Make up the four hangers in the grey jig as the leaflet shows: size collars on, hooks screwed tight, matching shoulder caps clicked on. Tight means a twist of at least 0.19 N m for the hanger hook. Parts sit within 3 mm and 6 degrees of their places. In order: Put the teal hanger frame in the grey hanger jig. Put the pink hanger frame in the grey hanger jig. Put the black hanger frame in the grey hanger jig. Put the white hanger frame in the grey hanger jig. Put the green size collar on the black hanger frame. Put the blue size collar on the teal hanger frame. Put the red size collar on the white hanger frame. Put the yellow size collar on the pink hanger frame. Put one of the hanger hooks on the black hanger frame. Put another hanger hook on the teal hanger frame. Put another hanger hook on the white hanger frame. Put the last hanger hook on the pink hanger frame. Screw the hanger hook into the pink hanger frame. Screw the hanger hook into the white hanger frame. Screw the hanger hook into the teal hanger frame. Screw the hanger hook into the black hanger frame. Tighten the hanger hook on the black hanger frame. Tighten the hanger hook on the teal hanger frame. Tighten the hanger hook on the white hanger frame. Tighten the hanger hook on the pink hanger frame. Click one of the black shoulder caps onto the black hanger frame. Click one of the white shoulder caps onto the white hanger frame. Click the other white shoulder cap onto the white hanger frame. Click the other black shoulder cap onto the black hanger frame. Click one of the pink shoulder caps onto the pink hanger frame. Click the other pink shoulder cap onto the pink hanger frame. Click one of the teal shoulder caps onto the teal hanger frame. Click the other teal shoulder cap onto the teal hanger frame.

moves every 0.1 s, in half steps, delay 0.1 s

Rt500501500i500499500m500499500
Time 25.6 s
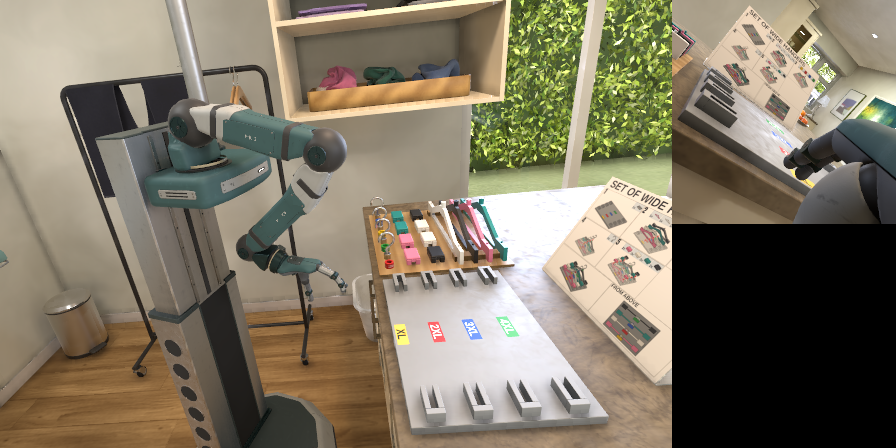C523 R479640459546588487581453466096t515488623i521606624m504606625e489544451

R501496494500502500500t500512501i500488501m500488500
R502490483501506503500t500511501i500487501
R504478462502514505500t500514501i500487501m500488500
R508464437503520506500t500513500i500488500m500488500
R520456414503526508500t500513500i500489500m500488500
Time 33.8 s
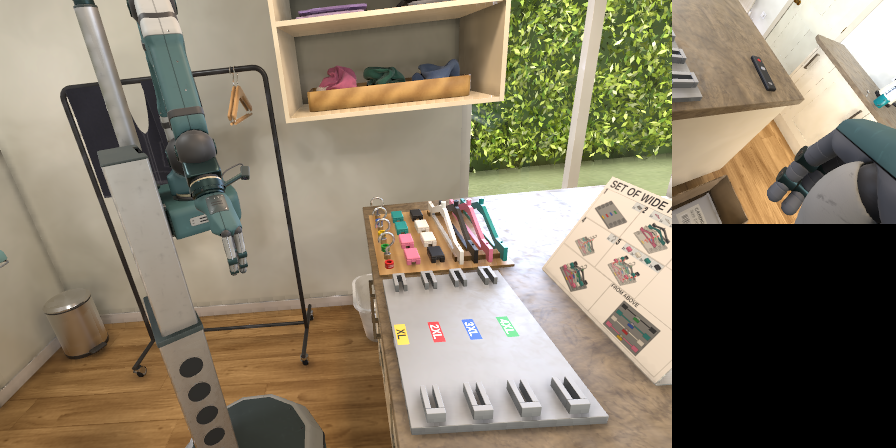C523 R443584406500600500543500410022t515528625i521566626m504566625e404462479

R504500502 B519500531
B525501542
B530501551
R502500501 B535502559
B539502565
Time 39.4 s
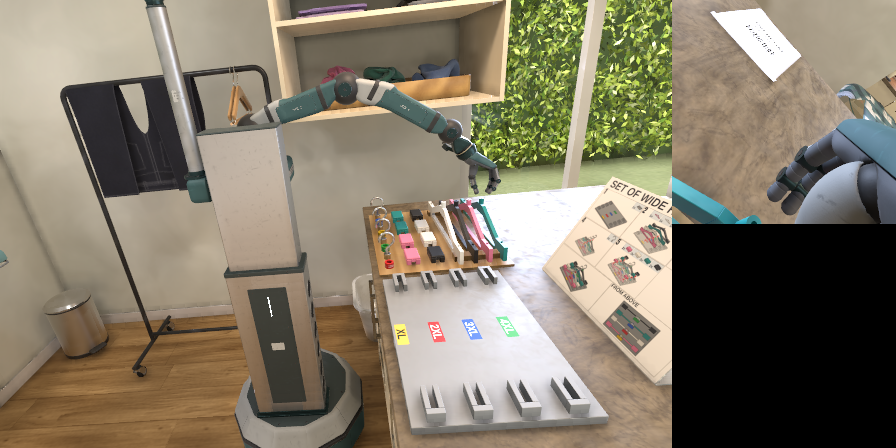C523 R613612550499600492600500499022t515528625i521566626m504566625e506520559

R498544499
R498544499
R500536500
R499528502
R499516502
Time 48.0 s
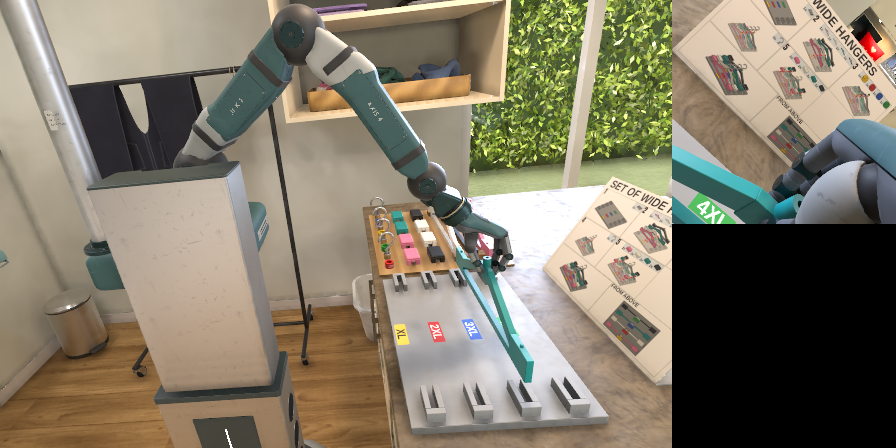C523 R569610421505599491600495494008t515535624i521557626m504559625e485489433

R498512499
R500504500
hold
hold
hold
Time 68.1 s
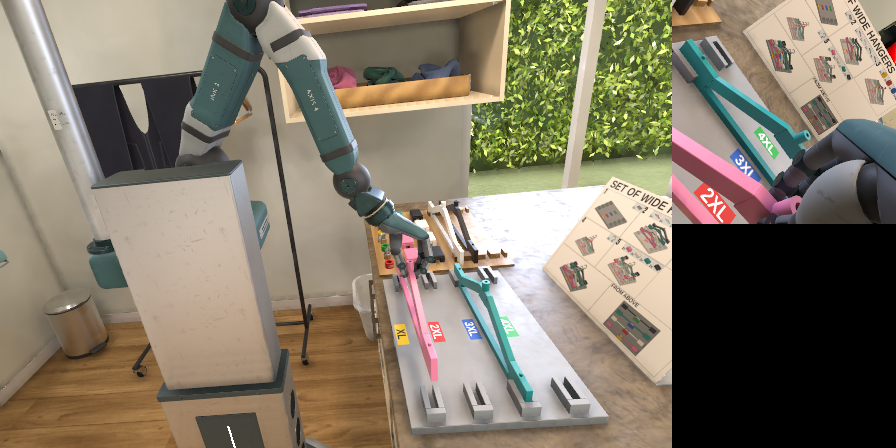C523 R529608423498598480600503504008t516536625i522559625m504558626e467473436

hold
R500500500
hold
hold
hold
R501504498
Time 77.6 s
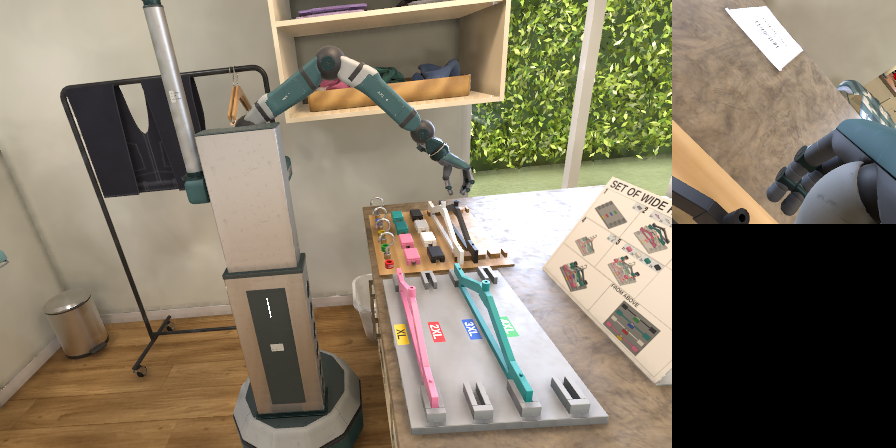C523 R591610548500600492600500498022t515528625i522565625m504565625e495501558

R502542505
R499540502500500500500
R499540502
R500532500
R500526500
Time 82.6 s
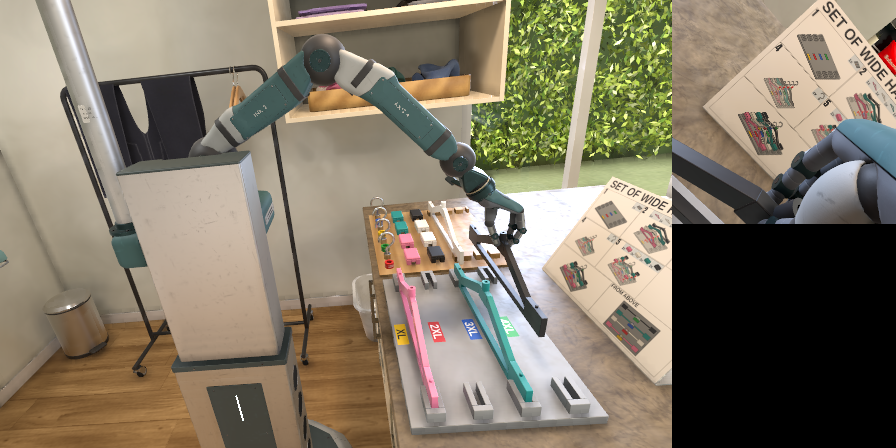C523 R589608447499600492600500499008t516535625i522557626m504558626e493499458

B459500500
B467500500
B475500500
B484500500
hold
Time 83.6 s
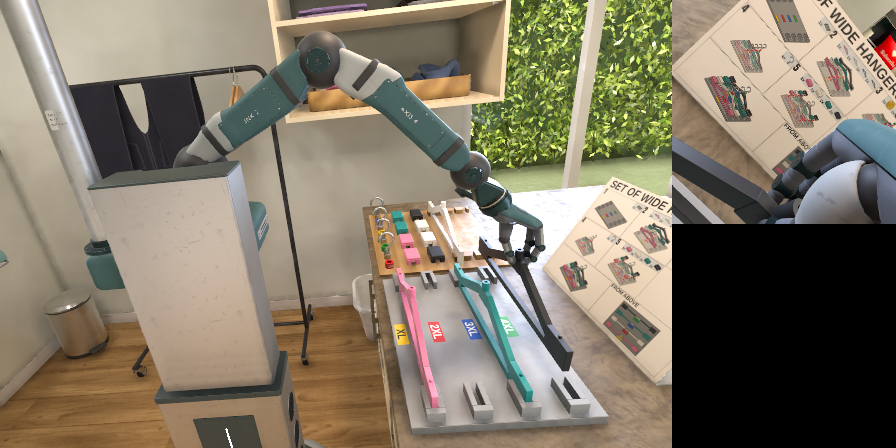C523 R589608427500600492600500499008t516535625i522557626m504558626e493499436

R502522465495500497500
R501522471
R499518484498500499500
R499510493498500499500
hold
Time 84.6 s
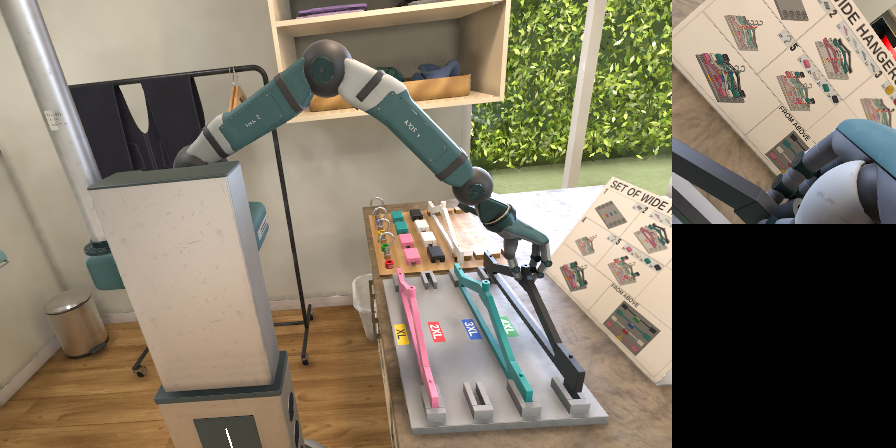C523 R590614420501599489600499499008t516535625i522557626m504558626e495503433

R499512497
R500512500i499494498m500496498
R501512503
R500512504
R499510502
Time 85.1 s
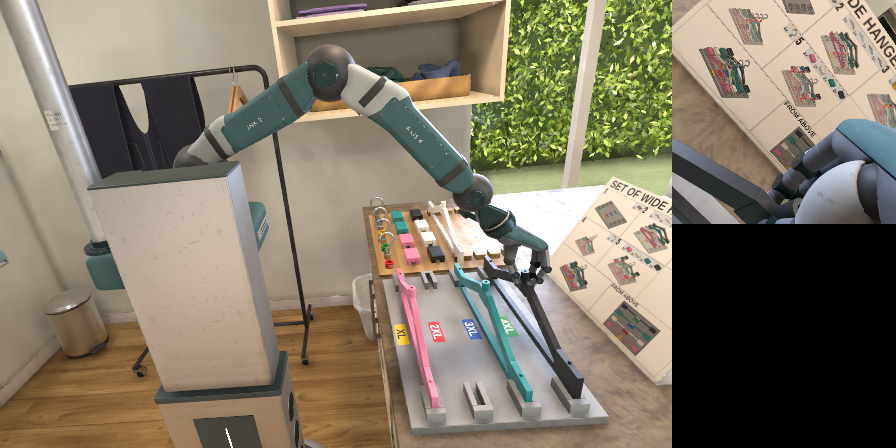C523 R590618420501599489600499499008t515535625i521557626m504557626e496505433

R499504502
R500500500
hold
hold
R500496500
R499492502
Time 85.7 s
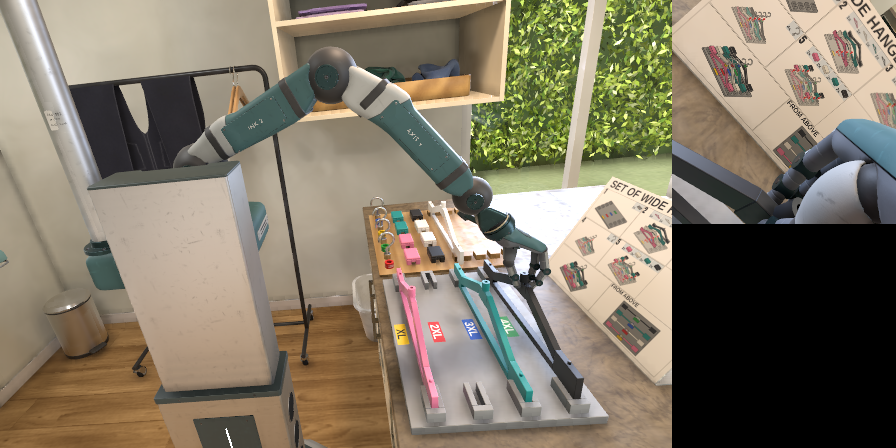C523 R590619421501599489600499499008t515535625i521557626m504557626e497506433

R500490504
R500492504500498500500
hold
R499498502
hold
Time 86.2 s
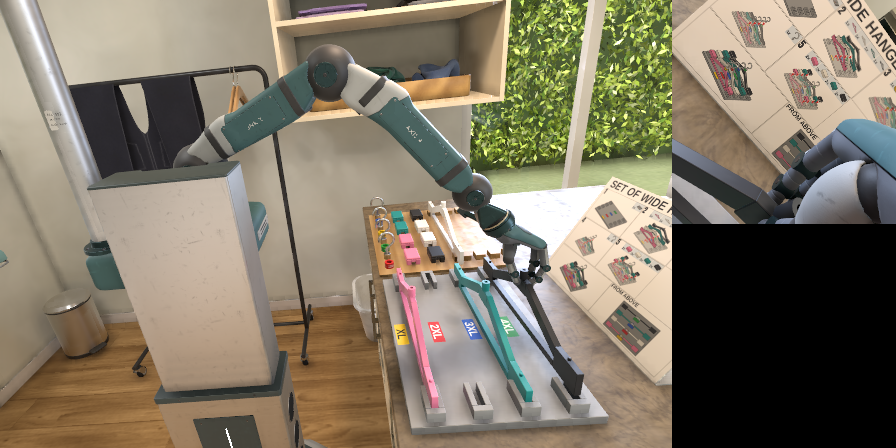C523 R590617421501599488600499500008t515535625i521557626m504557626e496505433

hold
hold
R499504502
R499508502
R499512502
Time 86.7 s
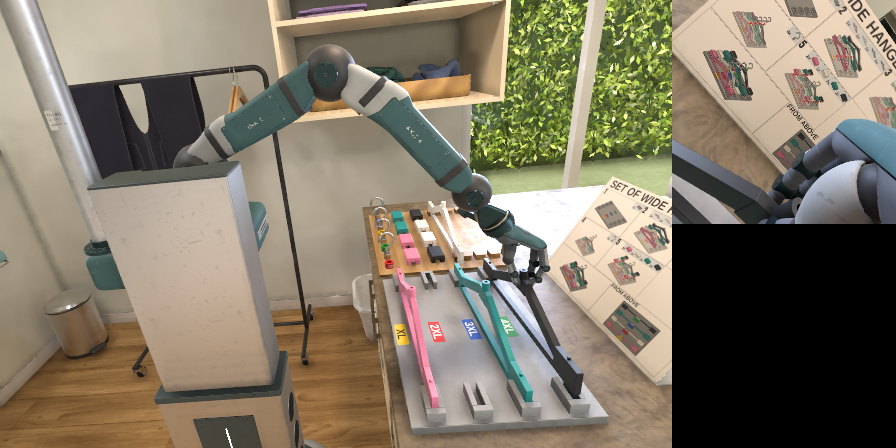C523 R589618422501599489600499500008t515535625i521557626m504557626e496505433

R498514499
R500514496498500499500
R500514496
R500512496
R499508497
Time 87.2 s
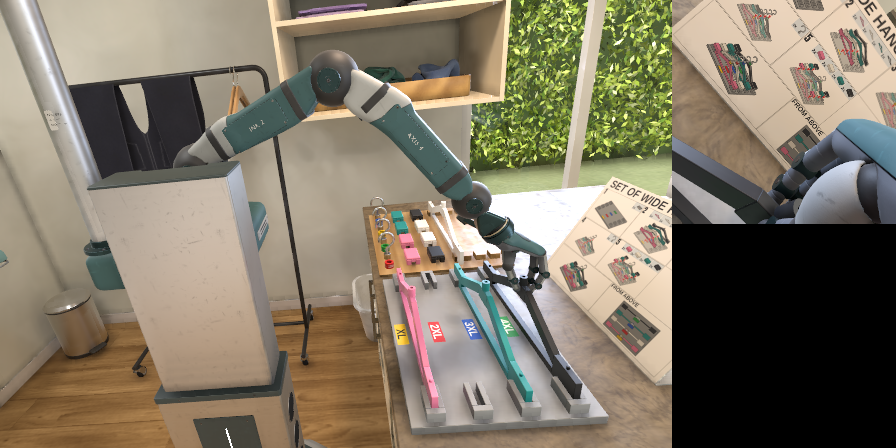C523 R590621421502599488600499500008t515535625i521557626m504557626e498507433

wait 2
R498502499t500507498i500496498m501497498
Rt500502500i500499500m500499500
Rt500499500i500501500m500501500
R500500500t500497500i500503500m499503500
Rt500495500i500505500m500505500
Rt500493500i500509500m500508500
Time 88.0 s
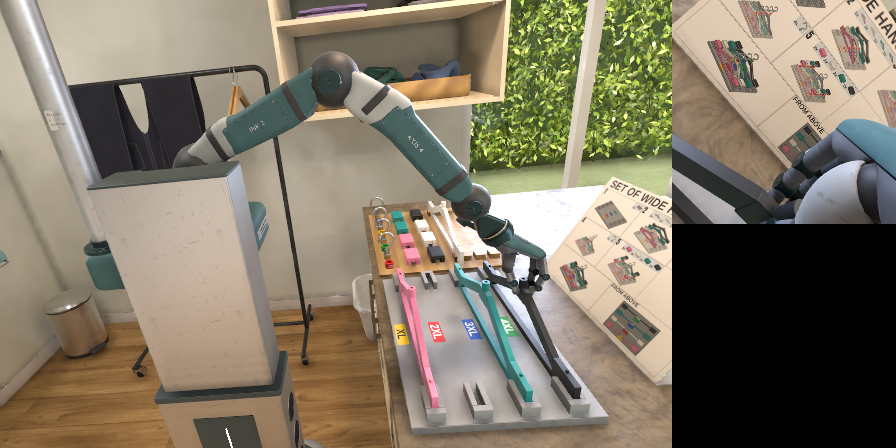C523 R589622420502599488600498500011t515533625i521559626m504559626e498508433

Rt500496500i500506500m500505500
Ri500503500m500503500
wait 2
R500498500
R500490500
R500478500
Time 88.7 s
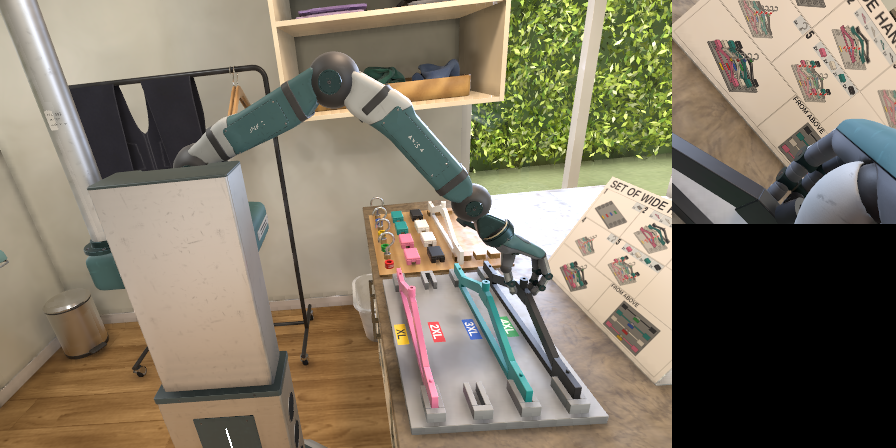C523 R589622420502599488600498500023t515528625i521566626m504566626e498508433

R500464500t500501500
R497452501
R494440503
R485438508502500501500
R467454516504502502500
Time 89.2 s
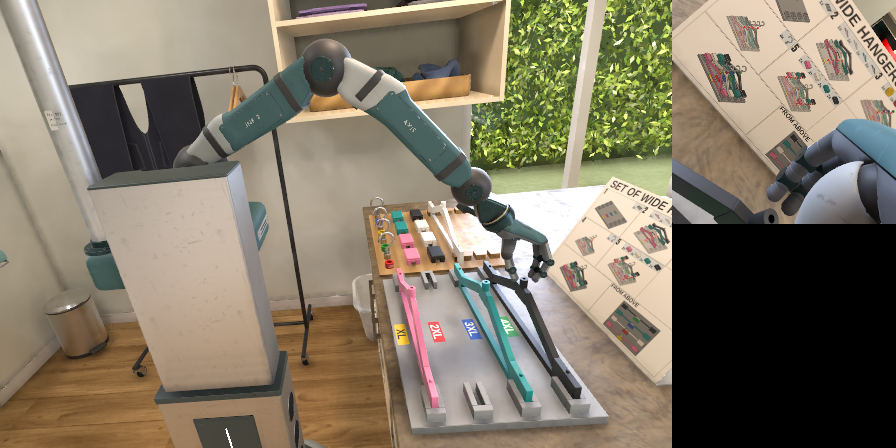C523 R589612421502599488600498500022t515528625i521566626m504566626e494501433

R449480525504502502500
R454496523504502502500
R468502517
R486502509501500503500
hold
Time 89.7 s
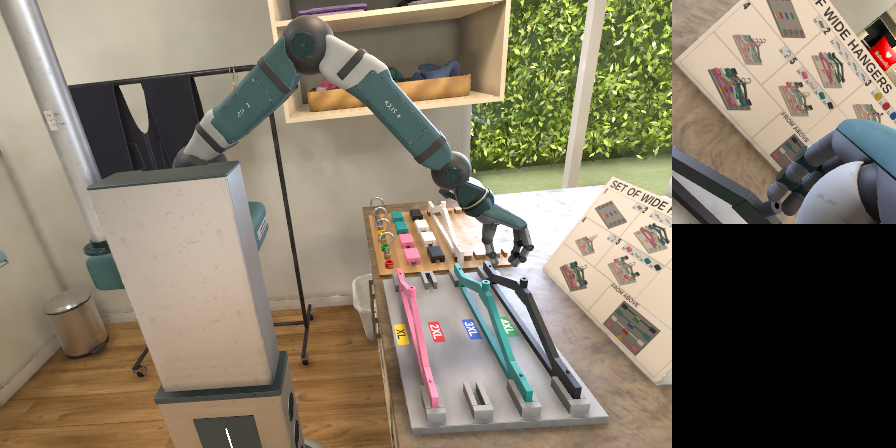C523 R579606425501600490600499499022t515529625i521566626m504566626e488492436

hold
hold
B501500500
B507500500
B516500500
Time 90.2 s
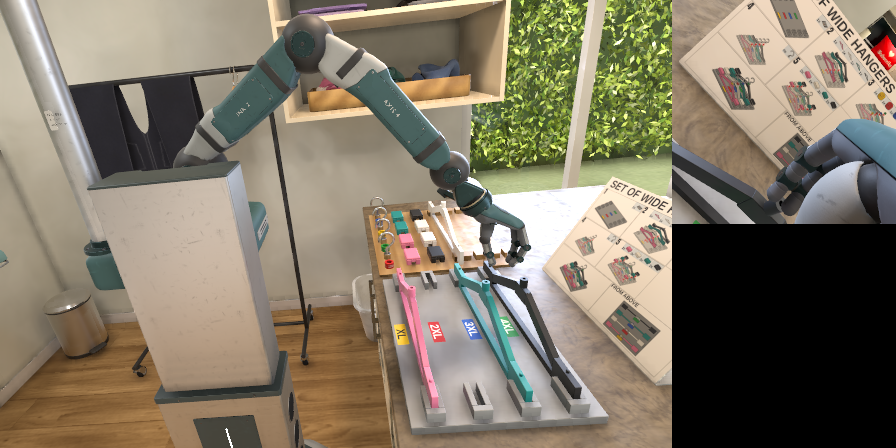C523 R579606426500600491600500499022t515529625i521566626m504566626e488492436

R498500504 B526500500
B534500500
B542500500
B549500500
B556500500
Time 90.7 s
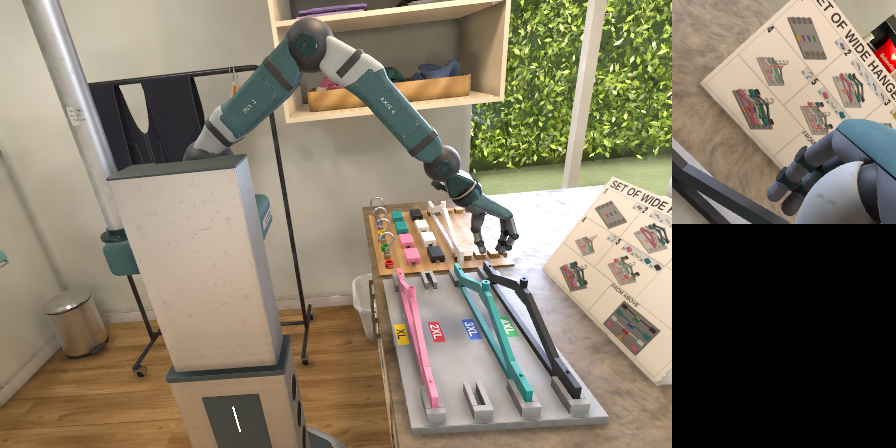C523 R579606442500600491600500499022t515529625i521566626m504566626e488492450

B561500499
B566500499
B570500499
B573500500
B574500500
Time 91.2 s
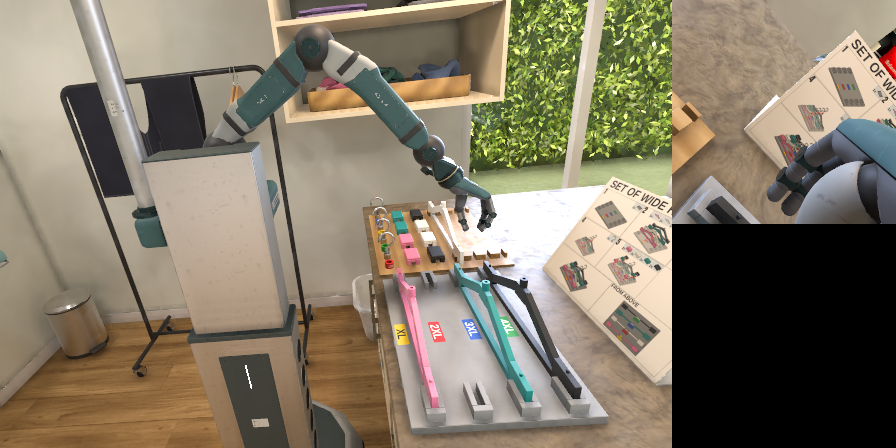C523 R579606475500600491600500499022t515529625i521566626m504566626e488492482

B575500500
B574500500
B572500500
B568500500
B566500500
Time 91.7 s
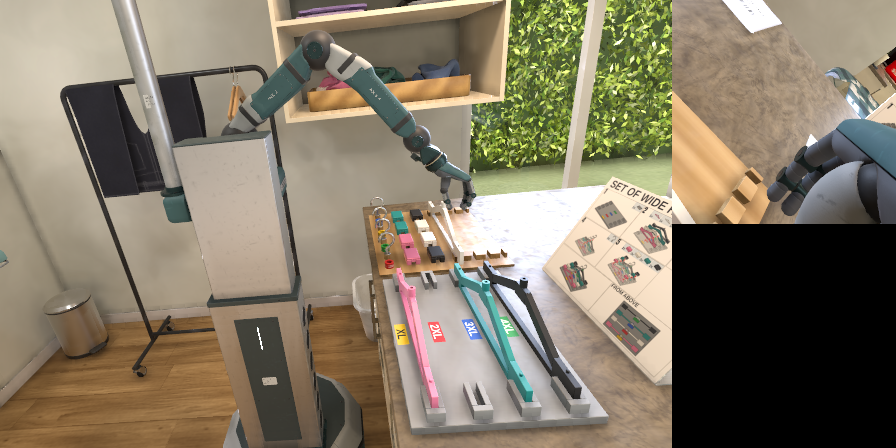C523 R579606513500600490600500499022t515529625i521566626m504566626e489492520

B560500499
B555500499
B548500500
B541500500
B532500500
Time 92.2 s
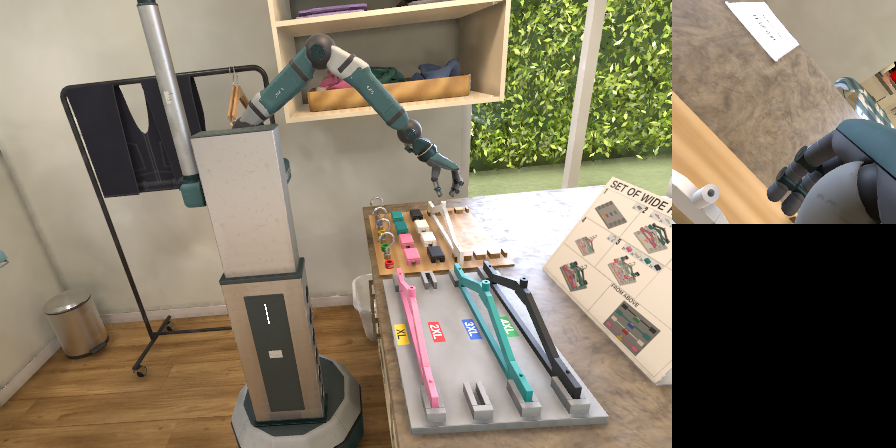C523 R580606542500600490600500499022t515529625i521566626m504566626e489492550

B524500500
B515500500
hold
hold
hold
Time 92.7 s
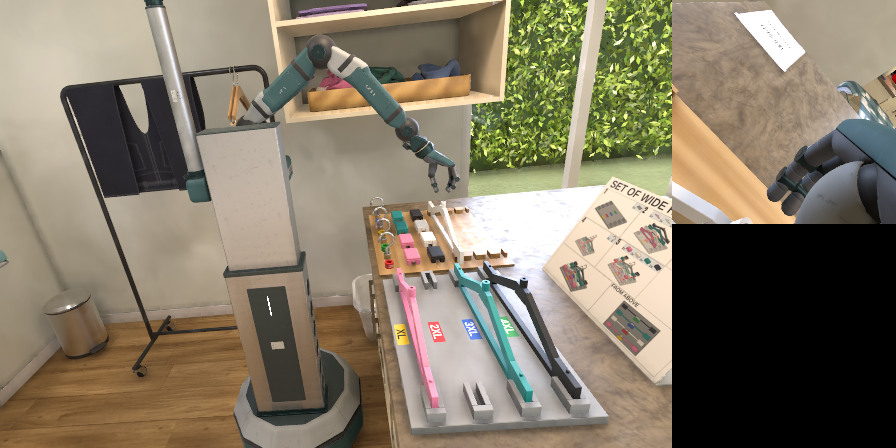C523 R580606551500600490600500499022t515529625i521566626m504566626e489492561

hold
hold
hold
hold
R501508498
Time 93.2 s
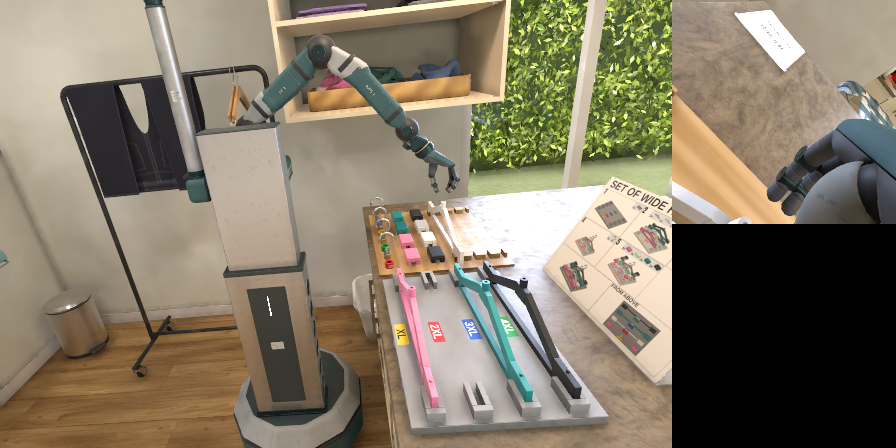C523 R580606550500600491600500499022t515529625i521566626m504566626e489492561

R503520499
R503534499
R504542497
R504546497
R503542499
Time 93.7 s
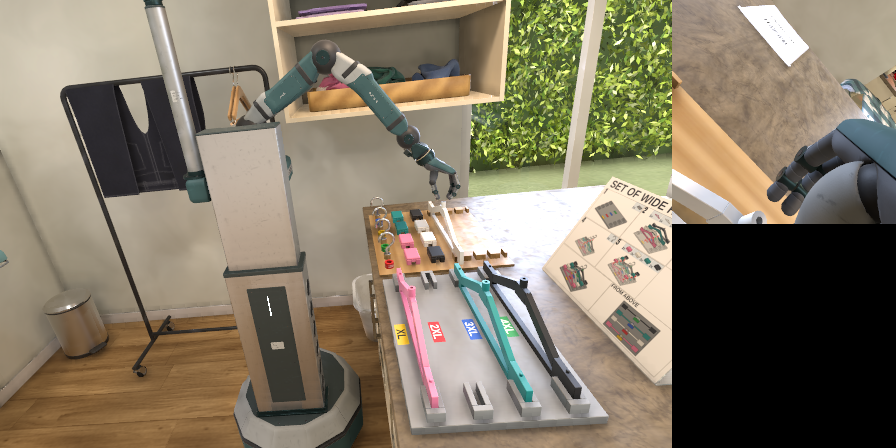C523 R581614550500600490600500499022t515529625i521566626m504566626e492496560

R500538500
R499536502
R499532502
R500524500
R500514500
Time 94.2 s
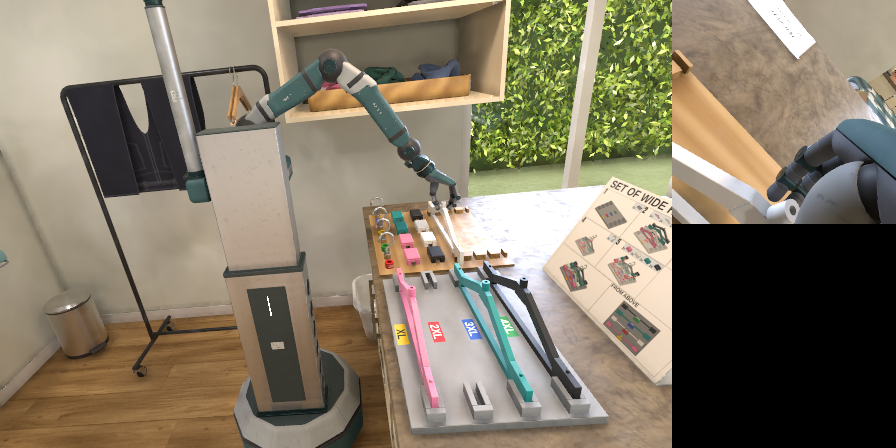C523 R581623550500600490600500499022t515529625i521566626m504566626e496502560

hold
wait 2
Rt500506500i500494500m500494500
hold
Rt500506500i500493500m500494500
Rt500506500i500493500m500494500
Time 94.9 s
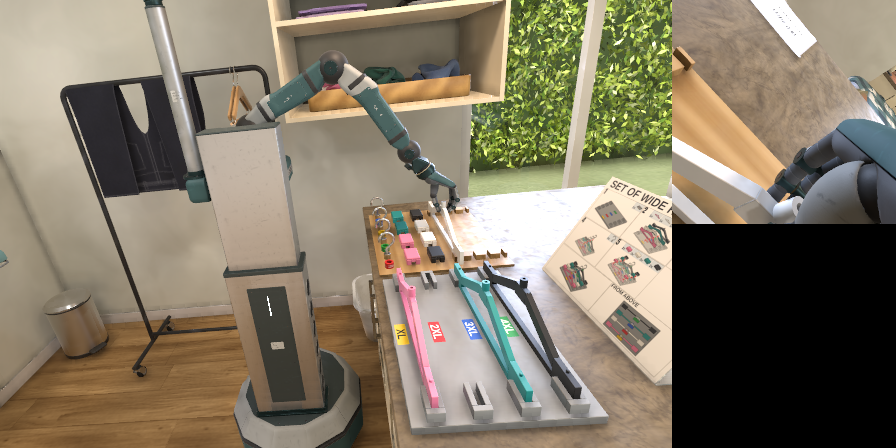C523 R581624550500600490600500499014t515532625i521562626m504562626e497503559

Rt500506500i500493500m500494500
Rt500503499i500497499m501498499
R498500499t501507497i499496498m501498498
Rt501511496i499495497
R500494500
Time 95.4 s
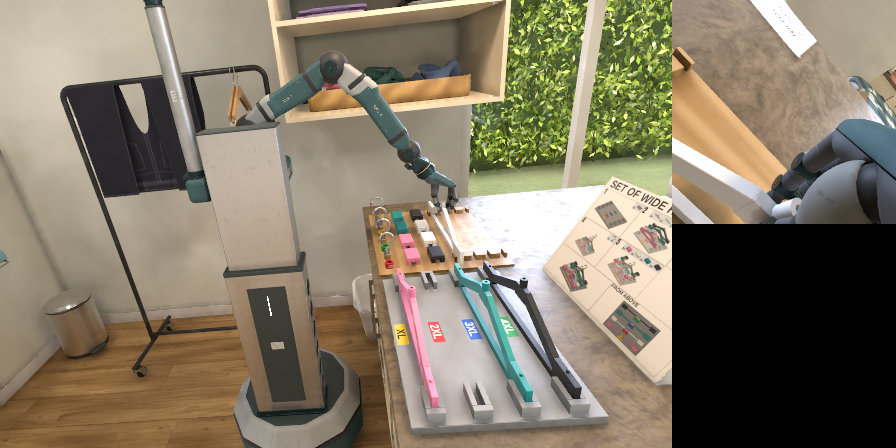C523 R581624550500600490600500499009t515534625i521558626m504558626e497503559

R500484500i500493498m500496499
R500472500
R500462500
R497446501
R493432501
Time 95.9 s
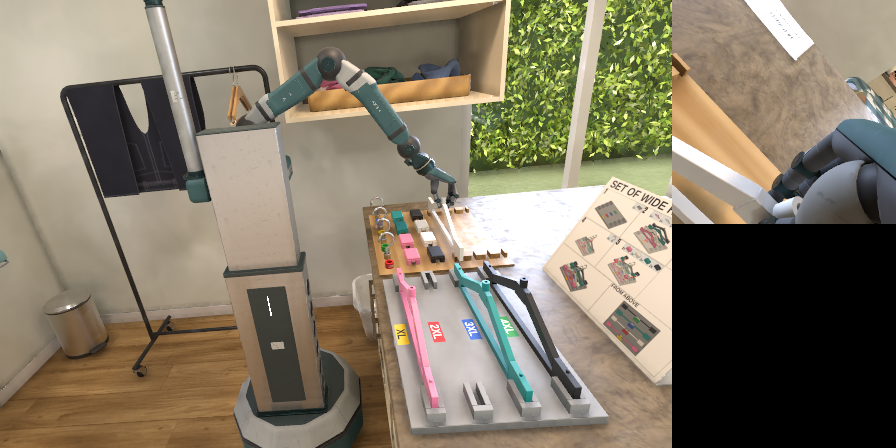C523 R581619550500600490600500499008t515535625i522557626m504558626e495500560

R472438501
R439462500
R414484500499502502500
R404496502
R410500503502504501500
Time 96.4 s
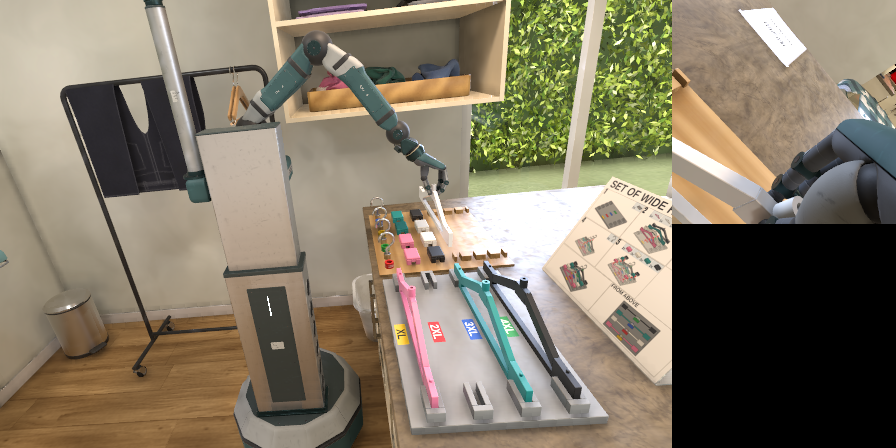C523 R570608550500600490600500498008t515535625i522557626m504558626e485487560

R420500501
R437500499
R458500498499500502500
R478500500
R491500500
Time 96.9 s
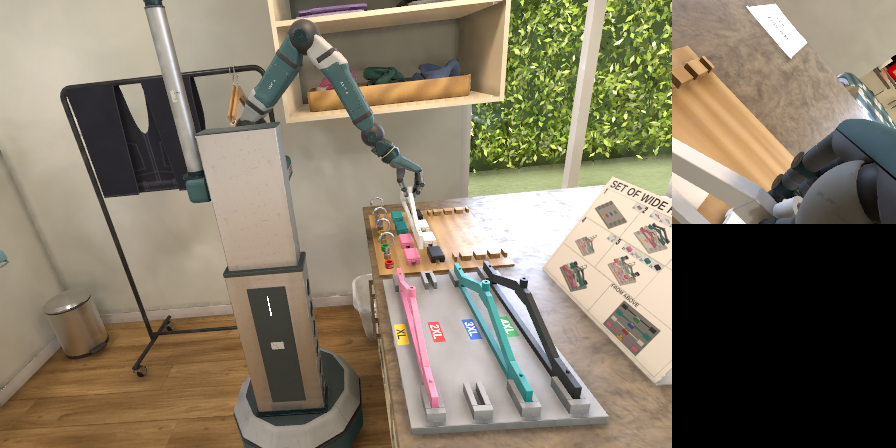C523 R552608550500600490600500496008t515535625i522557626m504558626e477480561

hold
hold
B498500500
B493500500
B484500500
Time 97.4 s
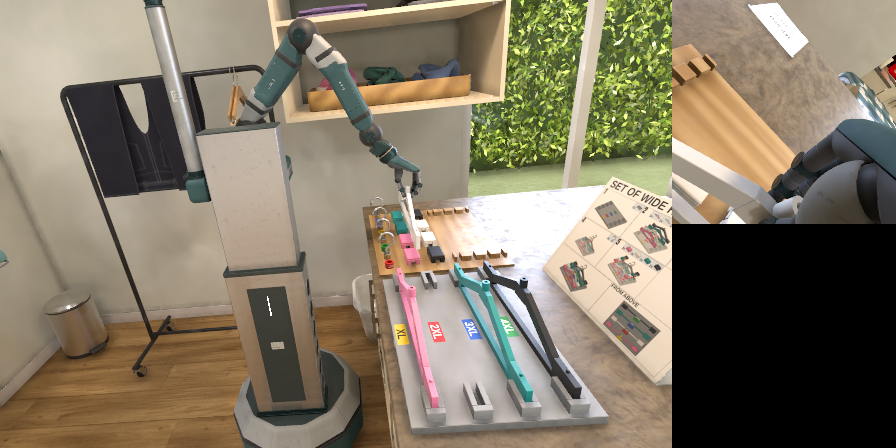C523 R550608550499599490600500496008t515535625i522557626m504558626e477480560

R499498497 B475500500
B466500500
B458500500
B451500500
B445500500
